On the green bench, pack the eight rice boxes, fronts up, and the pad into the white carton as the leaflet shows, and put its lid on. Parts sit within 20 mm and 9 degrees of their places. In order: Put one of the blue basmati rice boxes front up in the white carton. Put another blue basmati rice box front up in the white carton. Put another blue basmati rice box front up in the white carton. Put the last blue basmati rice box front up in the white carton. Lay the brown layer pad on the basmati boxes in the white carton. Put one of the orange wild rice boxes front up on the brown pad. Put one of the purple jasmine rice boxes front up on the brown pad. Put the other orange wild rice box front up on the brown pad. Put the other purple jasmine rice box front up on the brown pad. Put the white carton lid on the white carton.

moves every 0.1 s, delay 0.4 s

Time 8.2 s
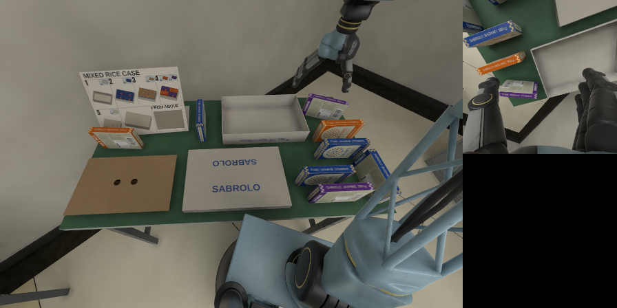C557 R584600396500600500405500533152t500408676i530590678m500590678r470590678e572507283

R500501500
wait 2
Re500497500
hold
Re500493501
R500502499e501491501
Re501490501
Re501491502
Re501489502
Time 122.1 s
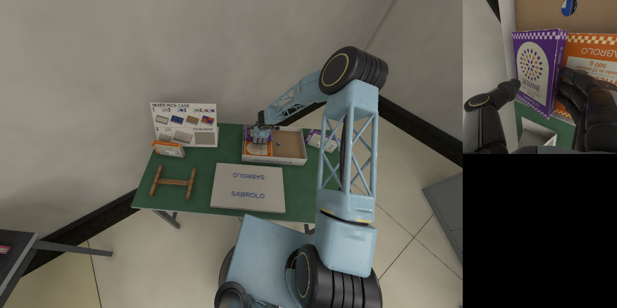C557 R546725437504591542492542410075t500450675i530546678m500549678r470549678e576568352

R501501513
R501500508
hold
R500495499
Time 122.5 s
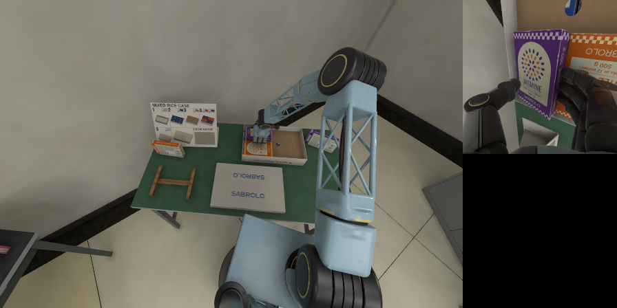C557 R547725439504591542492542410075t500450675i530548678m500549678r470549678e576568352

R500491497
R500492497
hold
hold
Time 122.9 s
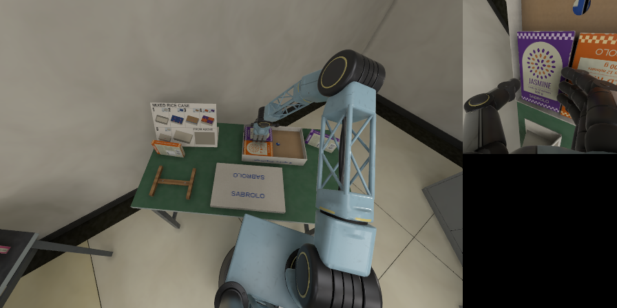C557 R547724442504591542492542410075t500450675i530549678m500548678r470549678e577570353

hold
R493497497503505504500t500502500i500498500m500498500r500498500e505496497
R486493494505510508500t500505500i500495500m500495500r500495500e513496495
R480492492507512511500t500509500i500491500m500492500r500491500e527502495
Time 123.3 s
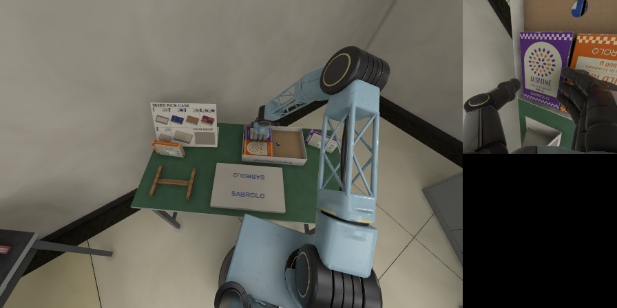C557 R547721441504591542492542410075t500450675i530549678m500548678r470549678e577568351

R477493492507513513500t500511500i500489500m500489500r500489500e541512496
R474494492508514515500t500502500i500499500m500499500r500499500e545518496
R471492492509516518500t500508499i500496500m500496500r500496500e544525497
R466492491509517520500t500501500i500498500r500498500e544532498
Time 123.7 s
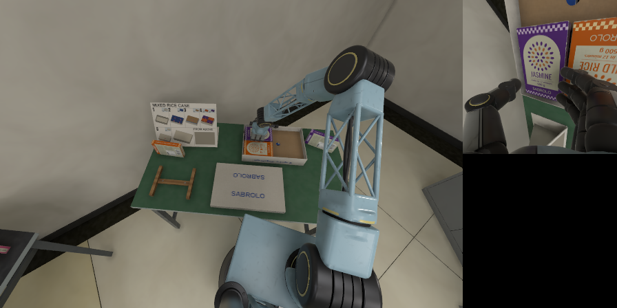C557 R544720440502589545483545412072t500451676i530547678m500547678r470547678e579567351

R464492490508518522500t500504500i500495500m500495500r500495500
R463493490507517523500t500503500i500498500m500498500r500498500
R462492490506516523500t500512498i500495499m500494499r500495499
R461492490506516524500t500501500i500498500m500498500r500498500
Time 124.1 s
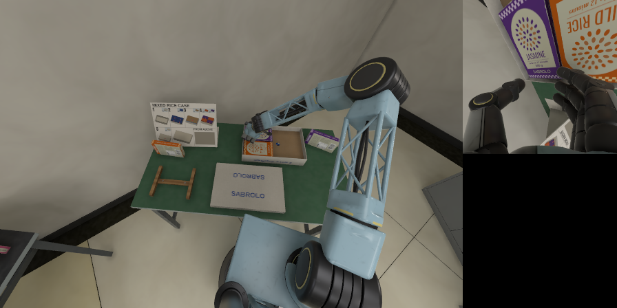C557 R531716437493582557451547427056t500460675i530539678m500540678r470540678e596575350

R460493490505516524500i500499500m500499500r500499500
R459494489503515525500e516561502
R457494489502514525500
R455495488501513525500e497554505
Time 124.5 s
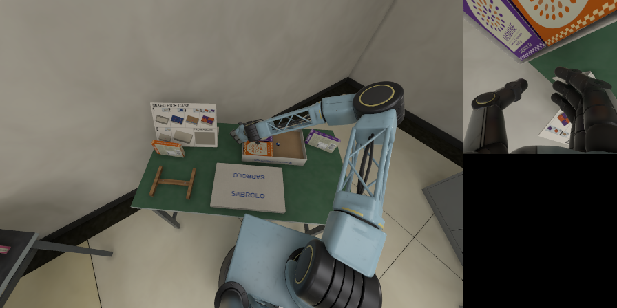C557 R517712433485574566425535444049t500464675i530536678m500536678r470536678e610592350

R451495488499513525500e491550506
R449496487497512526500
R448496487494512526500
R447497487492511525500
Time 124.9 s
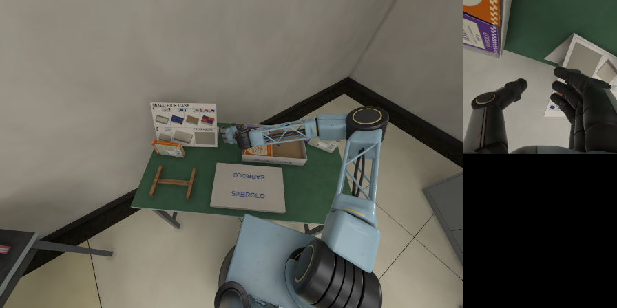C557 R497708429476562574405502468048t500463675i530535678m500535678r470535678e616617351

R445497488491510524500e471549504
R445497489489510524500e469549502
R448498489487510523500e467544501
R451499490485509522500e467538500
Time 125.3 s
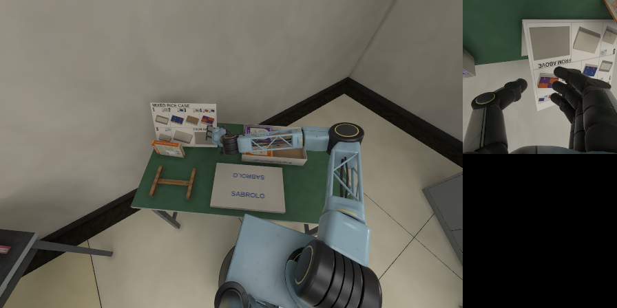C557 R475705424467557576408464487048t500463675i530535678m500535678r470535678e610639354

R453499491484508521500e468533499
R457500493482508520500e472514503
R461501494481508520500e475506504
R465501494481508519500e480502504
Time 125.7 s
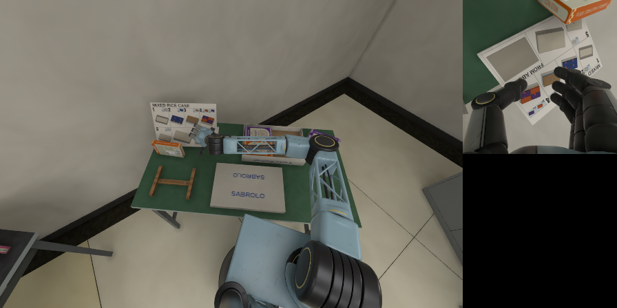C557 R452703419459557571425435510048t500463675i530535678m500535678r470535678e596659355

R469503495480507518500e484494506
R473503497479507518500e488493505
R477503497479507517500e491493504
R480503498478508517500e492497502
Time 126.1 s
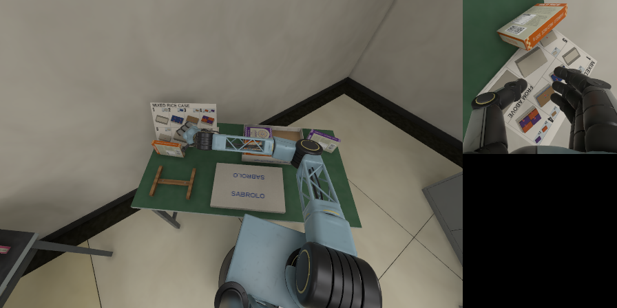C557 R434703417450562561450422538048t500463675i530535678m500535678r470535678e583667356

R482504499477507516500e493492504
R483505499477507515500e495497502
R486505500477507515500e495501501
R487506500476507514500e496498501
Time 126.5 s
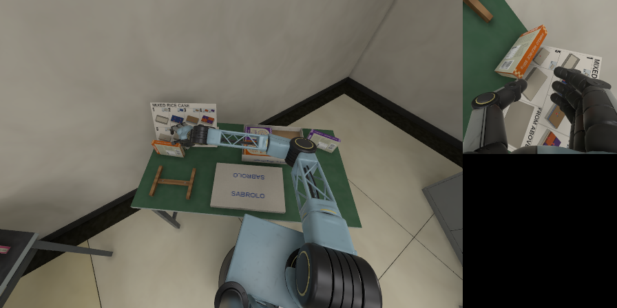C557 R422705415440564548476428565048t500463675i530535678m500535678r470535678e576666358

R488506501476507513500e497500500
R489507501477506512500e496498501
R491508501479506511500e497498501
R494506502481505509500e497500500
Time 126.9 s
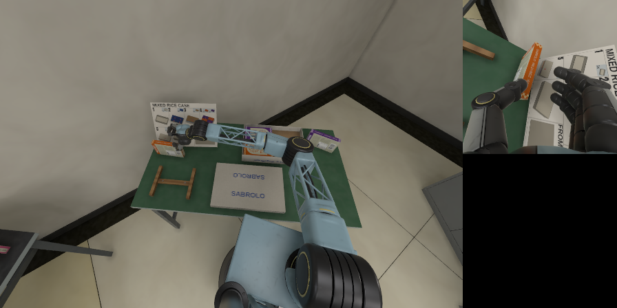C557 R415706414431564534499453588048t500463675i530535678m500535678r470535678e573666359

R495507501484504507500e496500501
R495507502488503506500e496496502
R497505501494501503500
hold
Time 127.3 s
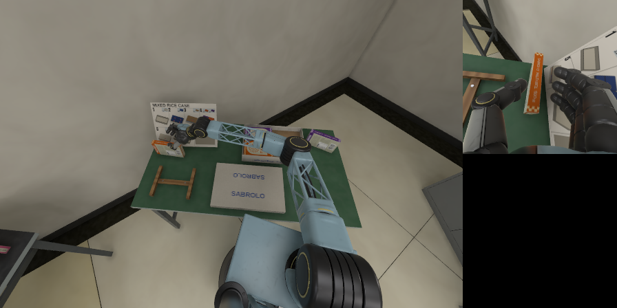C557 R410709414423560520514485598048t500463675i530535678m500535678r470535678e571666359

R501501499500500500500
hold
hold
R495513501t500501500i500498500m500498500r500498500
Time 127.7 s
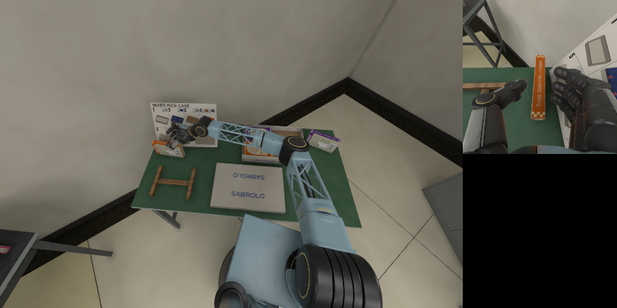C557 R408711415419557514517500598048t500463675i530535678m500535678r470535678e569666359

R489525501i500499500m500499500r500499500e487501501
R485531501t500507499i500497500m500496500r500496500e482497503
R485529503t500502500i500498500m500498500r500498500e481499502
R487526502t500503500m500498500r500498500e481499502
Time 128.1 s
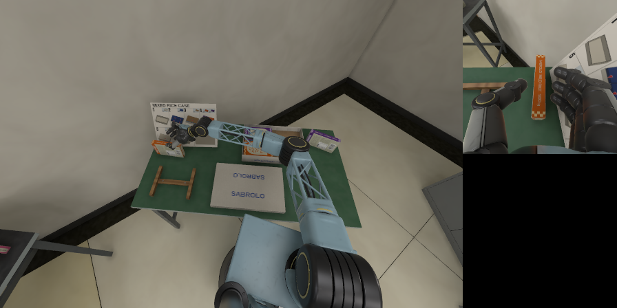C557 R408711415419557514517500598048t500463675i530535678m500535678r470535678e569666359

R488524502t500509498i500495499m500495499r500495499e483496502
R490518502t500499501i500500501m500500501r500500501e486497501
R493514501e490501500
R497509501i500502501m500503501
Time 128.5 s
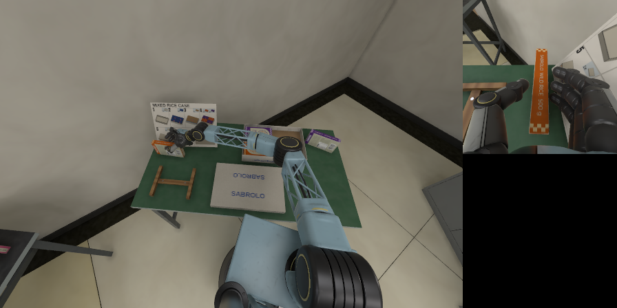C557 R402723416419557514517500599042t500466675i530532678m500532678r470532678e562667359

Rr500501500
Rt500499500
hold
Rt500502500i500498500m500497500r500497500
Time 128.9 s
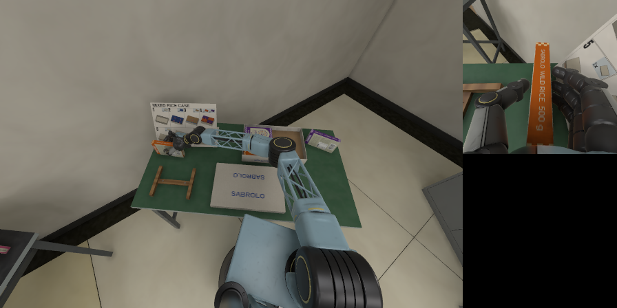C557 R398730416419557514517500599040t500467676i530531678m500531678r470531678e556667359

Rt500505500i500494500m500494500r500494500
Rt500509500i500491500m500490500r500491500
Rt500511500i500489500m500489500r500489500
Rt500511500i500494500m500494500r500494500
Rt500503499i500498499m500498499r500498499
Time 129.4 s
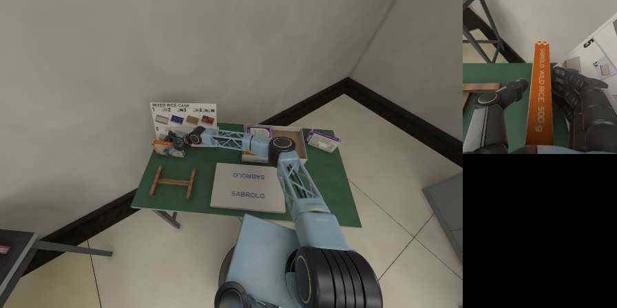C557 R398730416419557514517500598041t500467676i530531678m500531679r470531678e556667359

R499501499t500511495i500495497m500494497r500494497
Rt500518491i500489495m500489495r500489495
Rt500520492m500488496r500488496
Rt500521492i500488496m500487496r500487496
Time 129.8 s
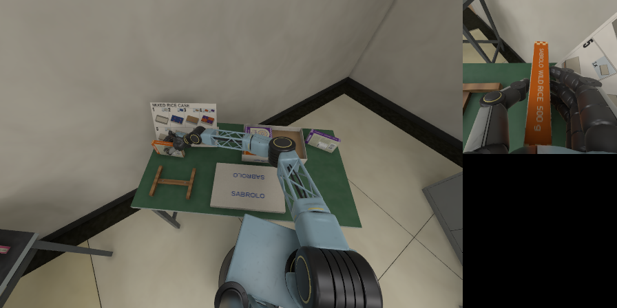C557 R398730417419557514517500598027t500473677i530524679m500524679r470524679e556667359

R502499500
R510496501
R521491502501499500500
R533487504e533493501
R542484504502499500500e541494499
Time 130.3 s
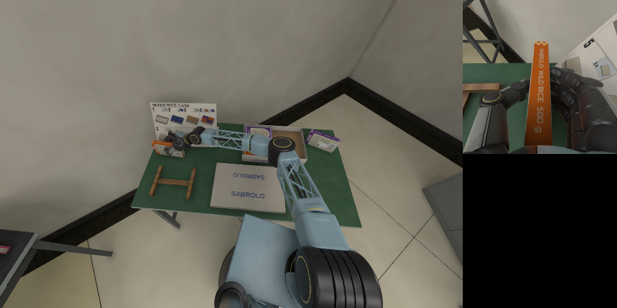C557 R398731416419557514517500598026t500474675i530523678m500523678r470524678e556667359

R550484505502499500500e549494496
R556483505502499500500e553494494
R560484506503499500500e554495491
R560484506503498500500e554494488
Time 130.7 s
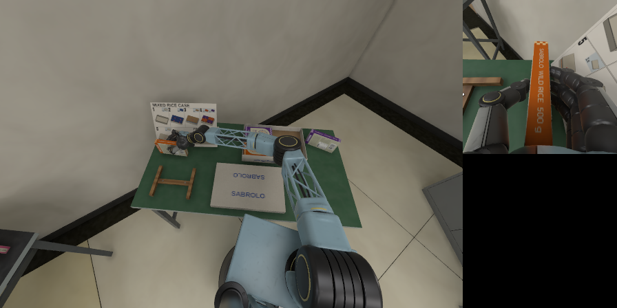C557 R404728417419557514517499599026t500474675i530523678m500523678r470523678e564665360

R560483506503498500500e552496485
R561484506e550499482
R561484506503499500500e549498480
R560484506503498500500e546498479
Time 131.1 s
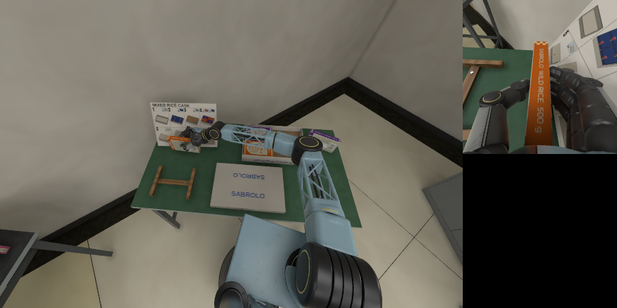C557 R429721419420557516516495599026t500474675i530523678m500523678r470523678e585663357

R560484506504498499500e543498478
R560484507504498499500e541499476
R560483507505498500500e540500474
R560483507505498500500e538500473
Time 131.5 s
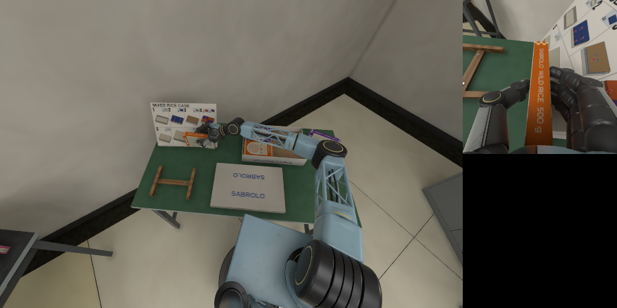C557 R454715422419557518515490598026t500474675i530523678m500523678r470523678e607662349

R561484507507499499500e536500472
R561486508508498499500e534500471
R561490510508498499500e532490475
R561494512508499499500e529492475
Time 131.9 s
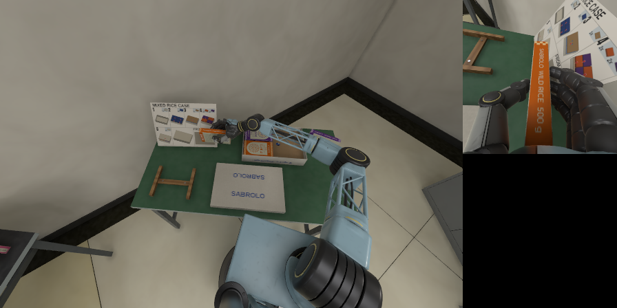C557 R480708424420556520512483598026t500474675i530523678m500523678r470523678e625662339

R562498512507499499500e527490476
R562500510505499500500e524492477
R562500511503500500500e521492479
R561502511503500499500e519491480
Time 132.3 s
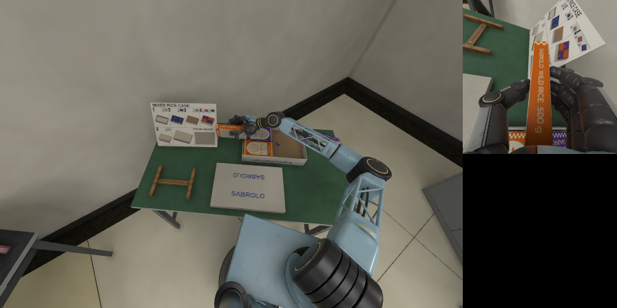C557 R502703427420555524510474596025t500474675i530523678m500523678r470523678e640662327

R561501511503500499500
R561502510502500499500e514493484
R562502510502500500500e513490487
R562501511502500500500e510494489
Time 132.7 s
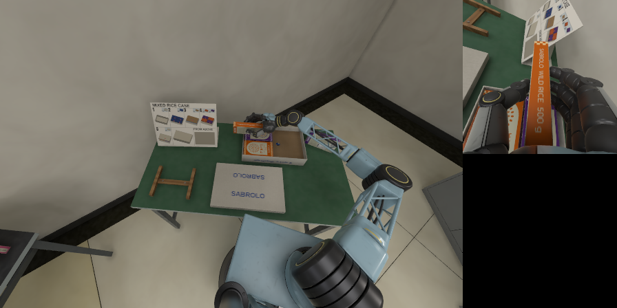C557 R532702432420553528509465593025t500474675i530523678m500523678r470523678e650659317

R560502510502500499500e506501491
R558503510502500499500e506494494
R553503509e505487499
R548503508501500499500
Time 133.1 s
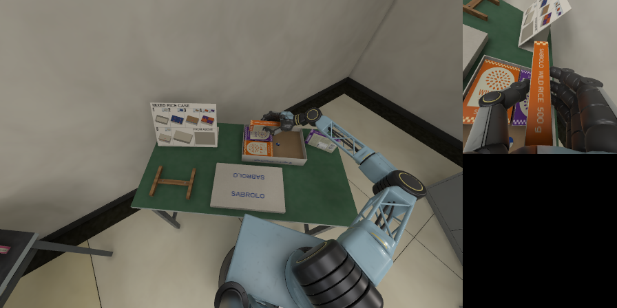C557 R558703436420553530509461592025t500474675i530523678m500523678r470523678e656657310

R540504506501500499500
R531505505
R517504503501500500500
hold
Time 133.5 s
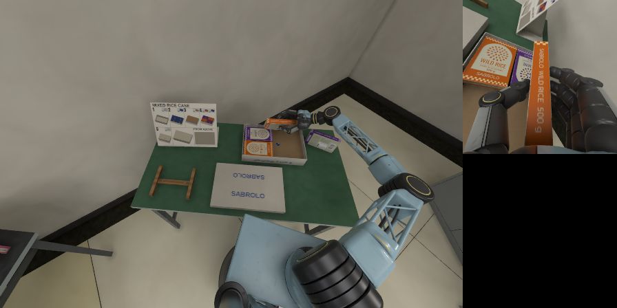C557 R580703440420552531509459591025t500474675i530523678m500523678r470523678e659656307

hold
hold
hold
hold
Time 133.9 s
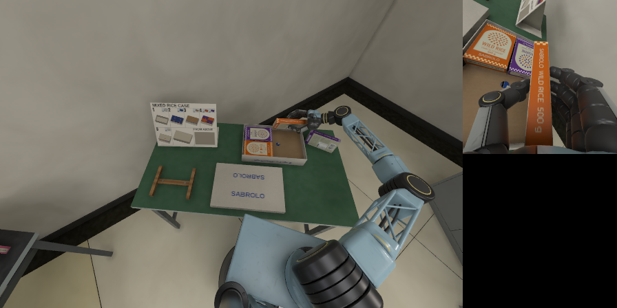C557 R596705442420552531508458590025t500474675i530523678m500523678r470523678e658656307

R502507500
R503515500501501500500e500502500
R503520502e499499502
R504520504
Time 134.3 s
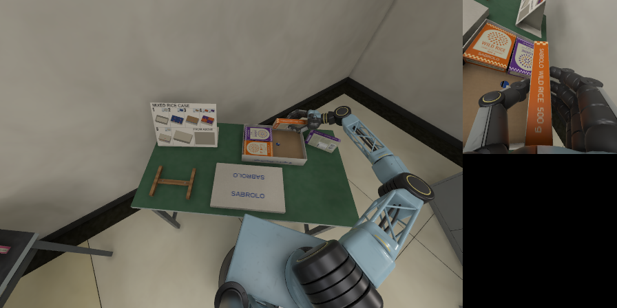C557 R596705442420552531508458590025t500474675i530523678m500523678r470523678e658656307

R504519505
R504518505
R503514503
R502511501e499498504
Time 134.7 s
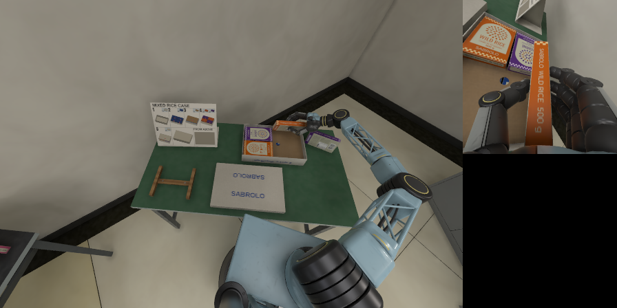C557 R597712443421551532509457590025t500474675i530523678m500523678r470523678e658657307

R501507501e501492503
R500505500e501493504
Re501495501
hold
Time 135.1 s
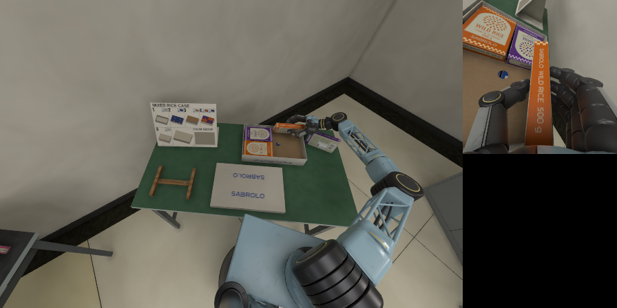C557 R599719445420551532509457590025t500474675i530523678m500523678r470523678e655660310

hold
hold
R500500500t500516494i500492498m500491497r500491497
Rt500505498i500497499m500497499r500497499
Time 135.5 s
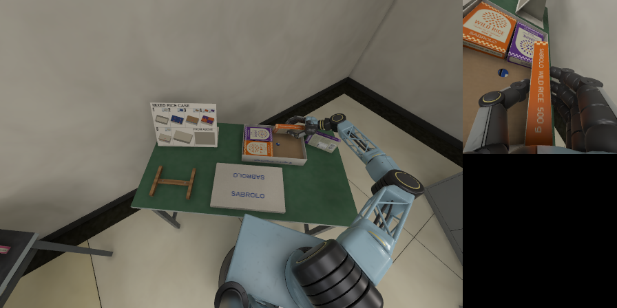C557 R599721445420551532509457590025t500474675i530523678m500523678r470523678e655658311

R500500500t500499500i500501500m500501500r500501500
R501500500
Ri500501500m500501500r500502500
R500501500t500500499i500501500m500501500
Rt500498500i500503500m500503500r500503500
Rt500493500i500507500m500508500r500507500
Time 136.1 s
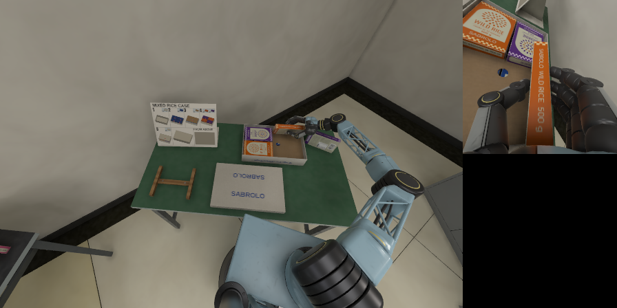C557 R599721445421551532509457590029t500472676i530524678m500524678r470524678e655658311

Rt500488500i500510500m500511500r500510500
Rt500484500i500511500m500512500r500512500
Rt500482499i500512500m500512500r500512500
Rt500481499i500512500m500511500r500512500
Rt500482499i500511500m500510500r500511500
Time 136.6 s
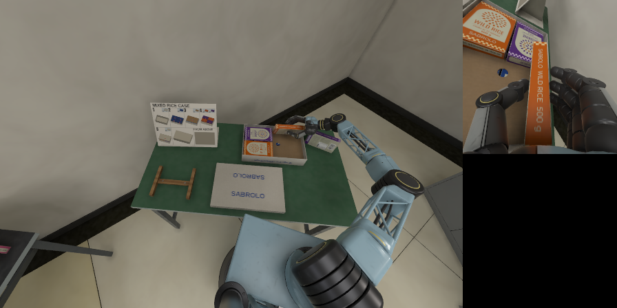C557 R599721445421551533509457590035t500469675i530528678m500527678r470527678e655658311

Rt500487499i500507500
R500500500499501498500
R499499498498505490500t500499500
R498498495498508482500t500503501e519456489
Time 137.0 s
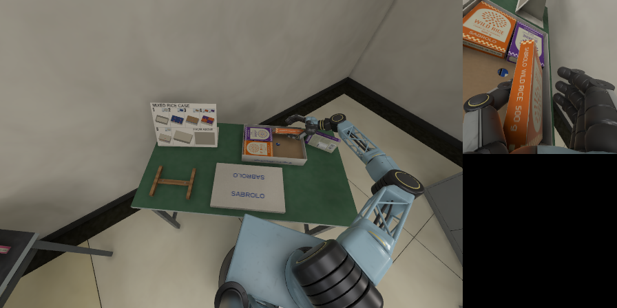C557 R599721445421551533509457590073t500447675i530543678m500543678r470543678e655658311

R497497492498510477500t500506501e518450490
R497499492498511476500t500507501e512446496
R496499493498510478500t500508501e504442504
R496500493498509479500t500508501e497443512
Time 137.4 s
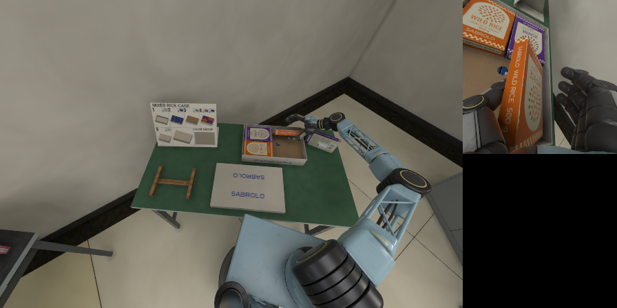C557 R599721445427559535509458590087t500437674i530548678m500548678r470548678e656654310

R496501494498509480500t500507501e491448515
R496502494497509481500t500506500e485453520
R496502494497509481500t500505500e479452524
R496504493497509479500e471452530
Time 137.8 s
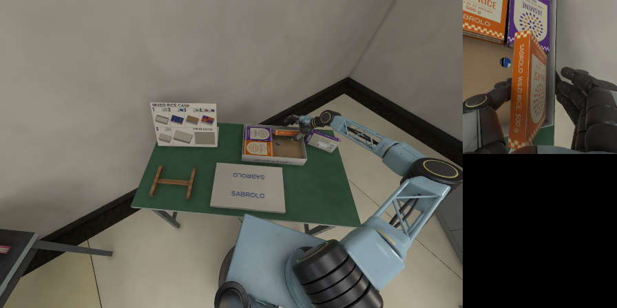C557 R598721442456579542509457590081t500444676i530548678m500548678r470548678e662633309

R496506492498509479500t500503500e468457530
R497510491498506485500e478479521
R499516490e491496509
R501521488e500507502
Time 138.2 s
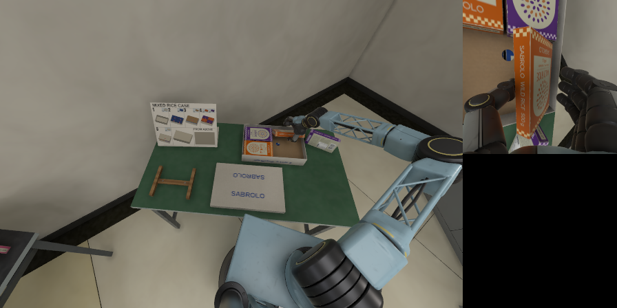C557 R597722439485589543509458590076t500449676i530548678m500548678r470548678e656613316

R500520487t500502499
R498514489
R499507491t500501499
R500502491
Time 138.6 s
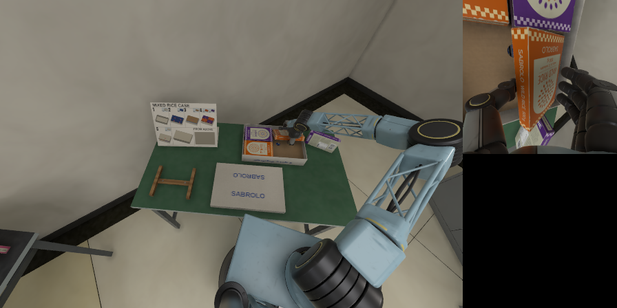C557 R597725436503591542508458590075t500449676i530548678m500548678r470548678e648604324

R500500491t500501500
R499500493
hold
R501502507t500500501
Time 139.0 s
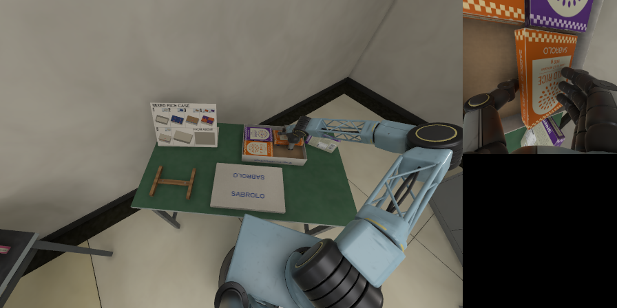C557 R596732431504591542508458590075t500449676i530548678m500548678r470548678e649607324

R502501516
R501501520t500499500
R501501520
R501502513t500501500e497505504
